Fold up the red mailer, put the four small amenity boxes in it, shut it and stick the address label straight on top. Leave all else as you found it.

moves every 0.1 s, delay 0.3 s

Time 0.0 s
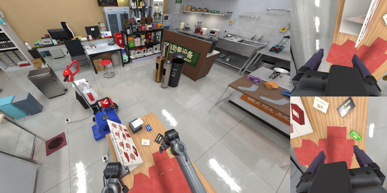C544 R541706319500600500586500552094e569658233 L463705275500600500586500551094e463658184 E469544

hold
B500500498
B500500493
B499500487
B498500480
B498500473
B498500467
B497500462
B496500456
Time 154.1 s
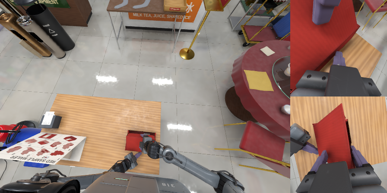C569 R494707241464592518509484598076e596643196 L492731217561571535550500413000e390635199 E506569

R503511505487500501500
R502511504487500501500
R502511504488500500500e463510501
R501511504488500500500
R501511503489501501500
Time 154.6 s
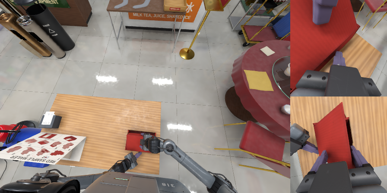C569 R495710243462592507509497600076e587646191 L492731217561571535550500413000e390635199 E506569

R501509504490501501500
R500508504491500500500
R500506505493500500518e494502521
R501504508502500500500
R501503512510500499500
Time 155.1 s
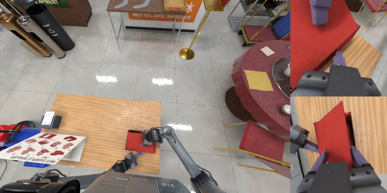C569 R495715244461591486509519598076e570650196 L492731217561571535550500413000e390635199 E506569

R501503508514500498500
R500503504515500499500
R500504502514500499500 L500500499
R500504502513500499500
R500504502511500499500
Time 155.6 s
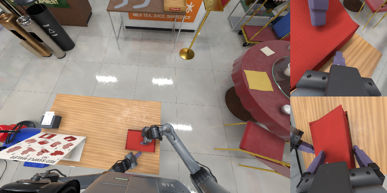C569 R496717249462592491509513599094e573650198 L492731217561571535550500413000e390636199 E506569

R501504501508500499500
R501505500506500500500
R501505500504500500500
R501504500
R500503500
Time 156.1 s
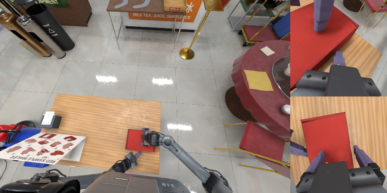C569 R496719249463593509509494599094e585647195 L492731217561571535550500413000e390635199 E506569

hold
hold
R504480502502500499500 L486486488
R510459504504500499460 L471472479500501501540
R522462510507500499460 L462475487499505504540
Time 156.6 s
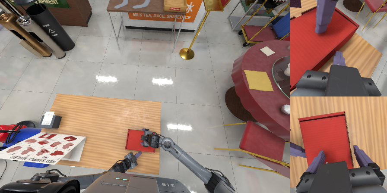C569 R496720249463592512509491599094e587646195 L492731217561571535550500413000e390635199 E506569

R538476517510499499460 L460483504499509508540
R549486522512499498460 L462489518498512510540
R551492522513499498460 L463493522497513511540
R550495521513499498474 L464489527498513511537
R551496521513499498500 L468482532498513511500
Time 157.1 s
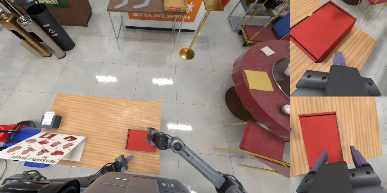C569 R509705255465591523508479597067e597642192 L474720214558577528541502409000e375624201 E506569

R551495521513499498500 L477474535498511509500
R551495521513499498500 L487468537498508506500
R551496521512499498500 L494465537498505505500
R551496520512500498500 L496463537499504504500
R551495520513500498500 L497463537499504503500
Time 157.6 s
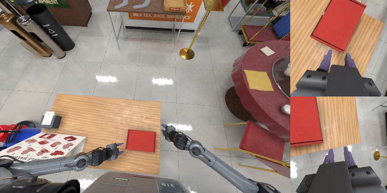C569 R538702267468584544505456589034e620625191 L458710231547588513518504402044e362607217 E506569

R550494519513499498500 L498463536499505503500
R551492519512499498500 L498463537499505503500
R551490517512499498500 L498463537499504504500
R550488515512499498500 L497462536499504504500e505495526
R550486514512500498500 L497462536499504504500
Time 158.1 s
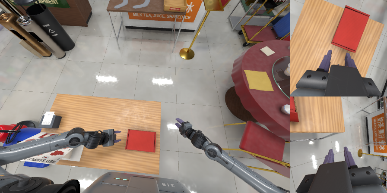C569 R566699278470573562501435576034e632609189 L456689252541591507509504401044e359595229 E506569

R550483513512500498500 L497463536498504504500
R550481510512499498500 L499463537498504503500
R549479508511499498500 L499463537499504503500
R548477507511500499500 L498462536499505504500e513490533
R548474505511500499500 L498462536498505504500e513479536
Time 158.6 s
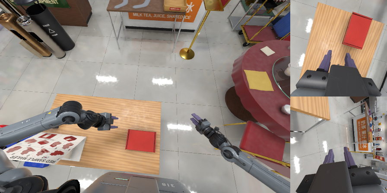C569 R595690286471558577497420560034e639594190 L454667272535594503502503400044e361592242 E506569

R546472503510499498500 L498463537498504503500e512473533
R544471502510499498500 L499463536499504503500e513472530
R543471501510500499500 L498465534499504503500e512467526
R543470499509500499500 L498478522500502502500e508475516
R543469499509500498500 L499492507500501501500e504490507
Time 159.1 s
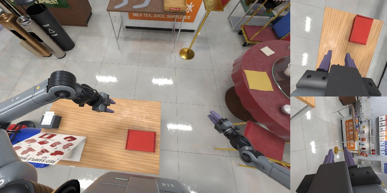C569 R621676289471542586494409542034e643581193 L452646293528596499493501400044e367584259 E506569

R545468498510500498500
R544469499510500499500
R544468499510500499500
R544468499510500499500
R544468499509500499500
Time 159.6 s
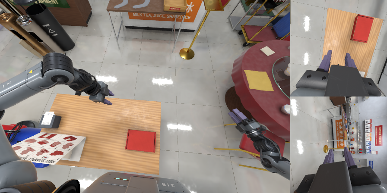C569 R646658288472526592491404525034e644573197 L451638300526597497490500400044e371574267 E506569

R542470499509500499500
R527480500506500499500
R509494500
R501500500501500500500 L500500501
hold
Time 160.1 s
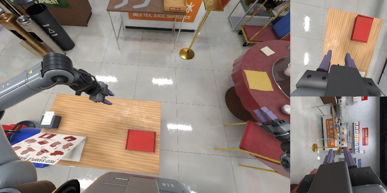C569 R669641288471511595488401508034e643578194 L451638300526597497490500400044e371574266 E506569

hold
hold
B500500502
B501500507
B501500513
B502501518
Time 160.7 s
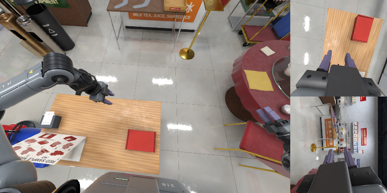C569 R670640288471510595488401507034e643581194 L451638300526597497490500400044e371574267 E506569

B502501522
B502501527
B503501533
B504501538
B504501542
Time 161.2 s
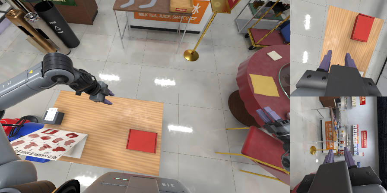C569 R670641288471510595488401507034e643581194 L451638300526597497490500400044e371574267 E506569

B504501546
B505501551
B503502555
B501503559
B501504562
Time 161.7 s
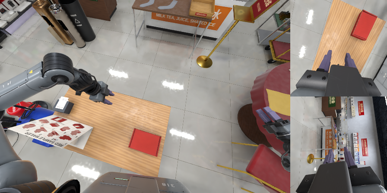C569 R670640288471510595488401507034e643581194 L452638300526597497490500400044e371574267 E506569

R500500500 B501504565
B502504569
B502504572
B502505574
B503505576
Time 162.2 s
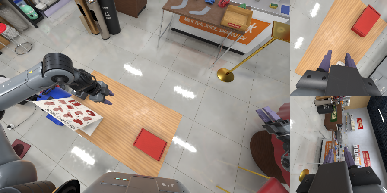C569 R670640288471510595488401507034e643581194 L452638300526597497490500400044e371574266 E506569

B504505578
B504505581
B504505582
B505505582
B506505583
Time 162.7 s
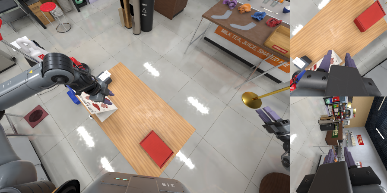C569 R670640288471510595488401507034e643581194 L452638300526597497490500400044e371574266 E506569

B506505584
B506504584
B507504583
B507503582
B507503581
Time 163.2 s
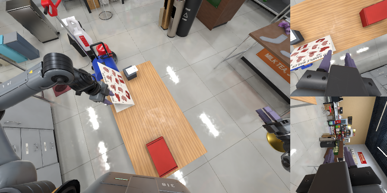C569 R670640288471510595488401507034e643581194 L452638300526597497490500400044e371574266 E506569

B507503580
B508503579
B507502577
B507502574
B507502571
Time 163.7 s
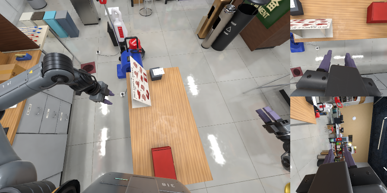C569 R670640288471510595488401507034e643581194 L452638300526597497490500400044e371574267 E506569

B506502569
B506502566
B506502563
B505502559
B505502555
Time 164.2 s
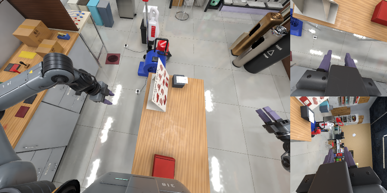C569 R670640288471510595488401507034e643581193 L452638300526597497490500400044e371574266 E506569

B505502551
B504502546
B504501542
B503501538
B503501533
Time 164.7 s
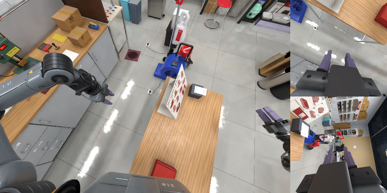C569 R670640288471510595488401507034e643581194 L451638300526597497490500400044e371574267 E506569

B503501528
B502500522
B501500517
B501500513
B501500508
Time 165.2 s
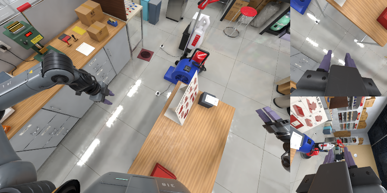C569 R670640288471510595488401507034e643581195 L451638300526597497490500400044e370574265 E506569

hold
hold
hold
hold
hold
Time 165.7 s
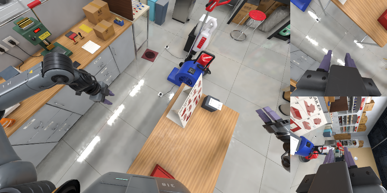C569 R670640288471510595488401507034e643581194 L451638300526597497490500400044e371574267 E506569

R500501500 L500501500
R500505500e500505500 L500505500e500505500
R500510500e500510500 L500510500e500510500
R500514500e500513500 L500514500e500514500
R500517500e500517500 L500517500e500517500
R500520500e500521500 L500521500e500520500
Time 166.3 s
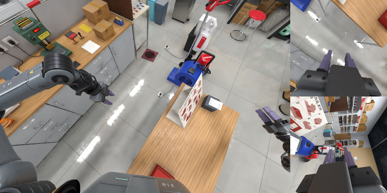C569 R670641288471510595488401507034e643580193 L451639300526597497490500400044e371574267 E506569

R500524500e499525499 L500524500e500522500
R500525500e499525498 L500524500e500522499
R500522500e500521499 L500521500e500521500
R500521500e500521500 L500521500e500521500
R500519500e500519501 L500519500e500520500
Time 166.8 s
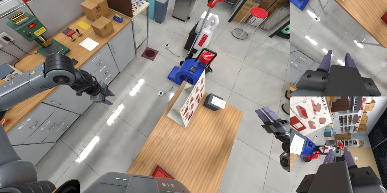C569 R670642288471510595488401507034e643581193 L452640300526597497490500400044e371574267 E506569

R500519500e500519500 L500519500e500519500
R500519500e500518500 L500518500e500519500
R500519500e500518500 L500518500e500518500
R500517500e500517500 L500518500e500518500
R500518500e500518500 L500518500e500518500
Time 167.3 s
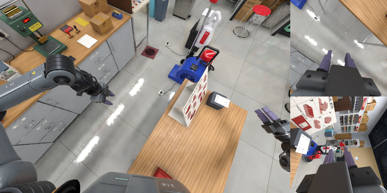C569 R670642288471510595488401507034e643583193 L452640300526597497490500400044e371575266 E506569

R500518500e500518500 L500518500e500518500
R500518500e500518500 L500518500e500518500
R500518500e500518500 L500518500e500518500
R500518500e500518500 L500518500e500518500
R500518500e500518500 L500518500e500518500
